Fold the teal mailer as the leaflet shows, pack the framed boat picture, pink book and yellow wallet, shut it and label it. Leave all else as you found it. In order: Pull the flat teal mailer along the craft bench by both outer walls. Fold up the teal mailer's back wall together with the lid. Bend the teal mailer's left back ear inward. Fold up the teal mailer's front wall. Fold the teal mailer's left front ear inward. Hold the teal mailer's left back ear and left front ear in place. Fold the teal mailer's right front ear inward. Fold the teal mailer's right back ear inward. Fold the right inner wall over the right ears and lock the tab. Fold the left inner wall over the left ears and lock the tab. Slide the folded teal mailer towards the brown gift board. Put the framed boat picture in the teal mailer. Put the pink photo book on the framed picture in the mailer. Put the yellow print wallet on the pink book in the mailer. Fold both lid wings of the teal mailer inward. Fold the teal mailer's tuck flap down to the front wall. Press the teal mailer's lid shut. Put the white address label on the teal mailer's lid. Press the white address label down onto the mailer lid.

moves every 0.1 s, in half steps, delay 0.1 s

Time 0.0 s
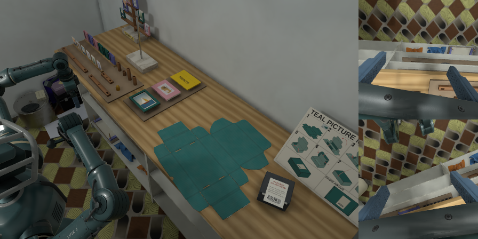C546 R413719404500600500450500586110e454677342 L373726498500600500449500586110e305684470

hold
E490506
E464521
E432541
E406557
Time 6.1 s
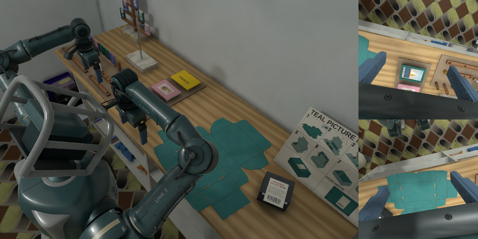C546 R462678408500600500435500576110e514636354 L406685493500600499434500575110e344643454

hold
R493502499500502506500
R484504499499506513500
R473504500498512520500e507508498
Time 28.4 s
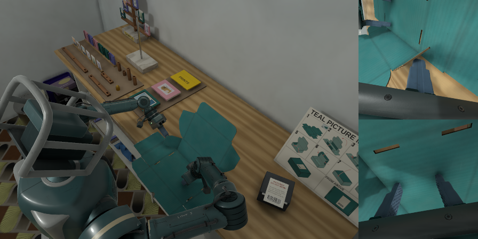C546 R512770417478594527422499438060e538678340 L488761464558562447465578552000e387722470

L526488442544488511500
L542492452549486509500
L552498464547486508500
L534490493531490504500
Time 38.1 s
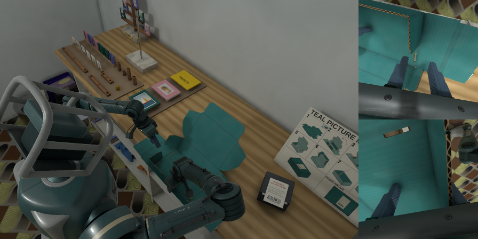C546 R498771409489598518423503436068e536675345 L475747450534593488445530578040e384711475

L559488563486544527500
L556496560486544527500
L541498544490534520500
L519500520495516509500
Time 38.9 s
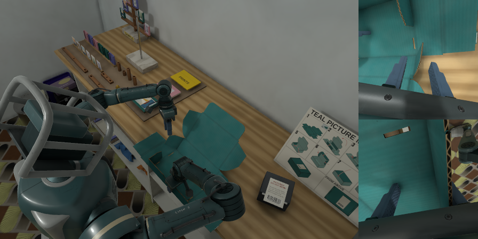C546 R498771409489598518423503436068e536675345 L487744464506595470468530590040e410705475

L497550486500494500496
L498570479e486526495
L502576477501498499496
L506558484501500499496
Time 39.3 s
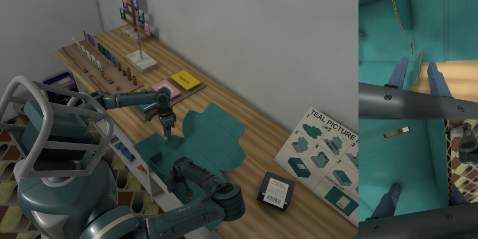C546 R498771409489598518423503436068e536675345 L487754460507595471466530589035e408708474

L504528493500500500496
L503506500500500500496
L501502501500500500496
L501502501500500500496
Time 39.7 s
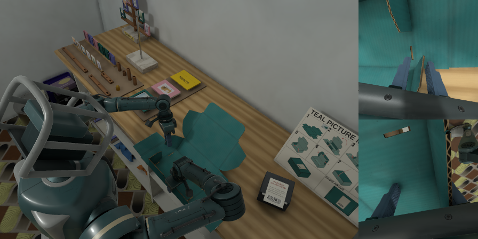C546 R498771409489598518423503436068e536675345 L487760459507595471466530589027e408711473

L501502501499500501496
L503502503499500501496
L503502503500500500496
L501502501500500500496
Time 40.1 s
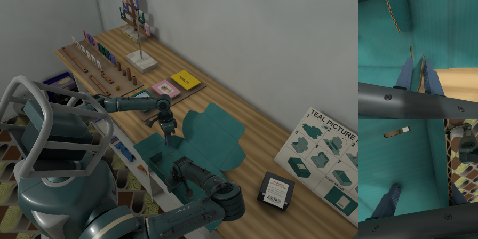C546 R498771409489598518423503436068e536675345 L487760459507595471466530589019e408711473

L501502501500500500496
L501502501500500500496
L501502501500500500496
L501502501499500501497
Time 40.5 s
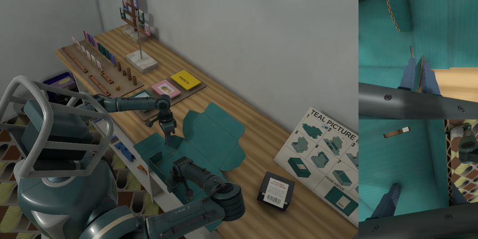C546 R498771409489598518423503436068e536675345 L487760459507595471466530589011e408711473

L501502501499500501497
L503502503500500500497
hold
L501502501500500500497
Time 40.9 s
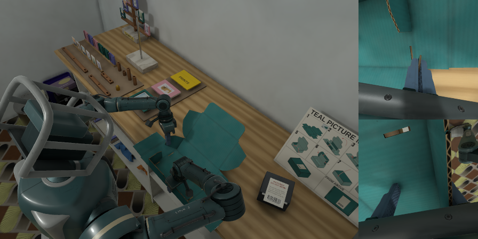C546 R498771409489598518423503436068e536675345 L487760459507595471466530589003e408711473

hold
hold
L501502501500500500505
hold
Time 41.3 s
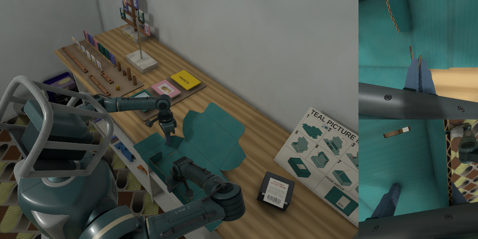C546 R498771409489598518423503436068e536675345 L487760459507596471466529589002e408711473

hold
L504504493511488500500
L505506480530470497500
L506508473544456494500
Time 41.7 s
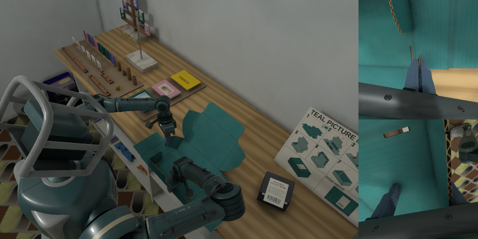C546 R498771409489598518423503437068e536675345 L487760458509597478461523589002e408711473

L507512471545452492500
L510514471541450491500
L512518473538448489500
L510520477538452483505
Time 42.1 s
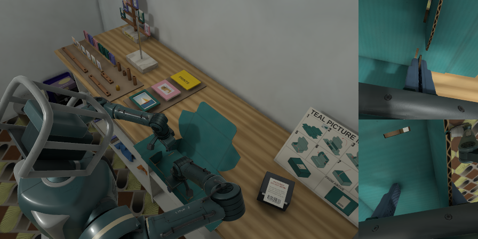C546 R498771409489598518423503437068e536675345 L488762451516597516432499573003e409713472

L508524480536458476500
L505524486530470473500
L500524492523484475500
L497522497516496480500e489512498
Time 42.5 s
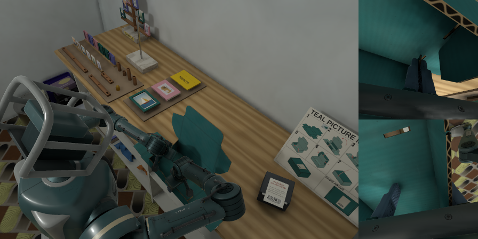C546 R498771409489598518423503437068e536675345 L490765447525585546415496552003e415719466

L496518499509500487500e489508500
L497514500503500494500e493506499
hold
L500512500
hold
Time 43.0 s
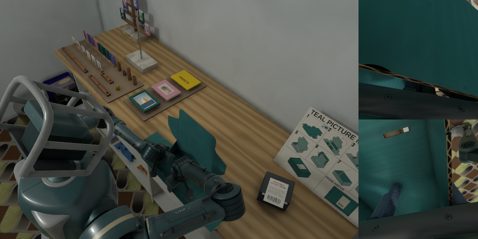C546 R498771409489598518423503437068e536675345 L489767447531580552415500552002e414721466

hold
R504504487
R511484470496500504482
R522470452
R529468448
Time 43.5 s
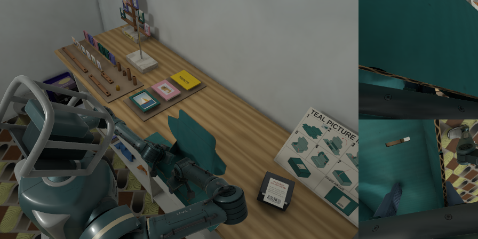C546 R500769405488598516423501437058e537674342 L489767447531580552415500552002e414721466

R536480443499498501500 L500512500500500497500
R543490439e515508416
R547496437
R547498437500498500500e506522411
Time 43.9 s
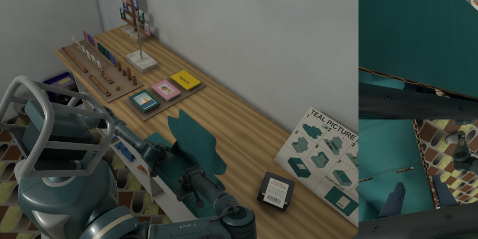C546 R508765393487598516423500436050e540672326 L489767447531580552415500552002e414721466

R547498446500496500500e502518415
R548500454
R549500488
R547500529
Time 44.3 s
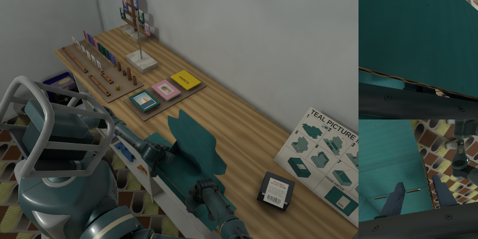C546 R518764382486598516424500435050e541676309 L489767447531580552415500552002e414721466

R535500559
R517500573
R495500574
R475500569e496498572
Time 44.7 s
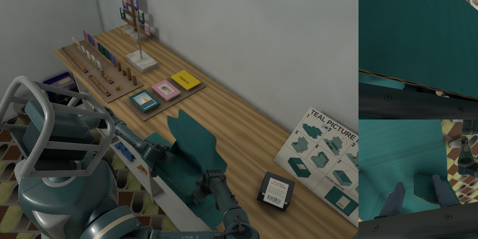C546 R523764394486598515424499434050e541677316 L489767447530580553414499551002e414721466

R456500557e493494567
R441500541
R433502520
R434502501
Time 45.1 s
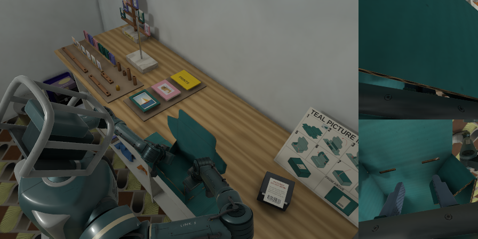C546 R513764404487598515424500434050e540676330 L489767447531580552414499552002e414721466

R452502494
R477500495
R520500499
R564500502 L497514506
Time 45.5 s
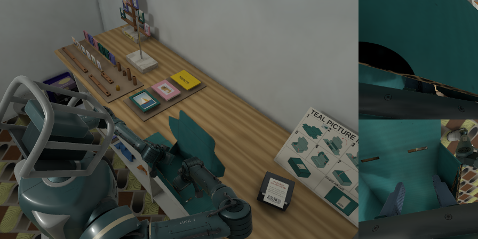C546 R505764404487598516424500435050e539676333 L489767446532580551415500553003e414721466

R587500485e507498460
R583496460500500500460
R570492448500512506460
R557492452501530517460
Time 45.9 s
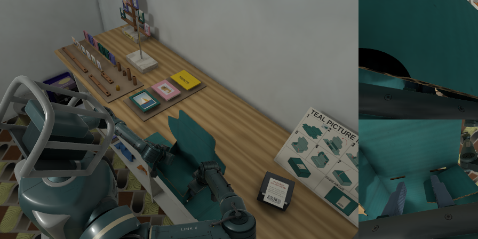C546 R522763398486598516424500435041e541676325 L489767446531580552414500552002e414721466

R549494464500546527464
R546496471499554534500
R547494478497558536500
R549496482500560535500e494512459
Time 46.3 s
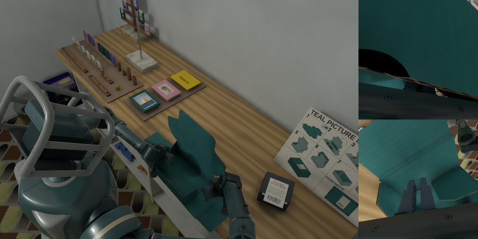C546 R532762391473594523408482465005e541679311 L489767446531580552414500552002e414721466

R548496490500560535500
R547500497500560535500
R547502508500560535500
R547504516500560535500
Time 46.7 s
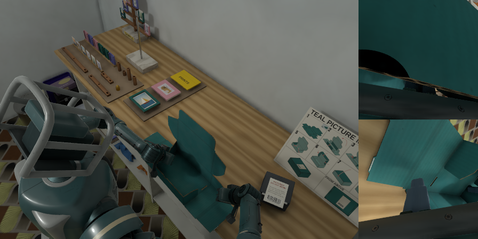C546 R542761389463585537410458506000e540683304 L489767446531580552414500552002e414721466

R546506524499560537500
R545506528499560537500e500518511
R538506532500554530500e502514515
R526506540500544524500e501516517
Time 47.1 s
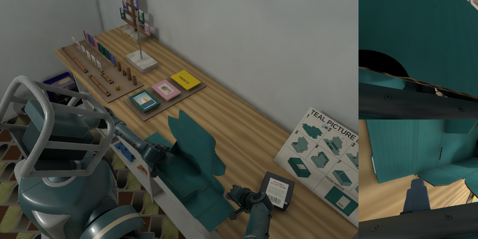C546 R551762394462575553435437542000e540688304 L489767446531580552414500552002e414721466

R502508554499528516500e500522524
R479506565500512506500
R462506541500506489500
R452506499496510469500
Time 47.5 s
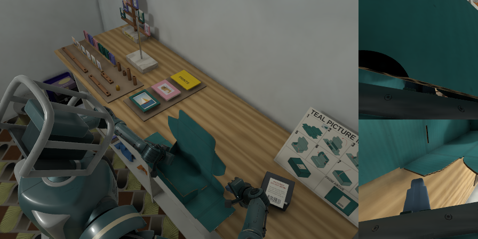C546 R550763405465573560449432553000e540692310 L489767446531580552414500552002e414721466

R455502475496510466500
R462498482496508475500
R473500491494506480500e500440511
R477500495494504483500e500434533
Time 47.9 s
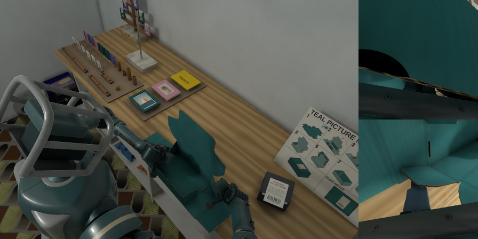C546 R542764402486580559439446558000e540682306 L489767446531580552415500552002e414721466

R479500494492504485500e497432541
R478502491491506486500e494434548
R469504493488506484500e495458538
R458502502484504482500e499498521
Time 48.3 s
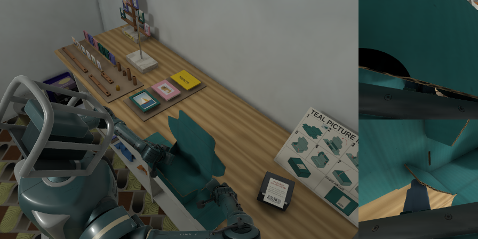C546 R537764400498584554435457563000e540668314 L489767446531580552415500552002e414721466

R454500512482506478500e505524518
R453500522482508478500e504534537
R451500539482508481500e501534564
R457500556481506485500e495524585
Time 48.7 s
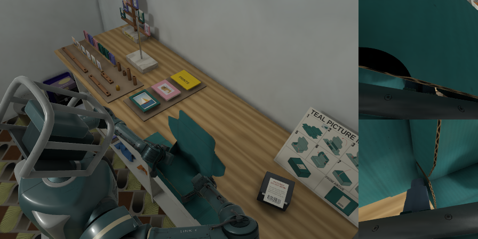C546 R528764403513589543433476570000e540670319 L489767446531580552415500552002e414721466

R472500569484502491500e486510595
R492502571484502496500
R510502566484502499500
R513500548489500500500
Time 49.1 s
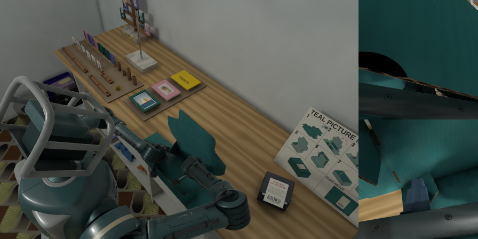C546 R523764417520593531434489574000e538673338 L489767447531580552414499551002e414721466

hold
hold
hold
hold
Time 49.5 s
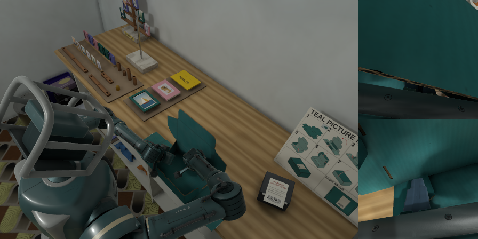C546 R524764421520594528433492574000e535673345 L489767447530580552414499551002e414721466

R503500503500502500500
R501498499
R495498476506500500500
R488498451514498499500
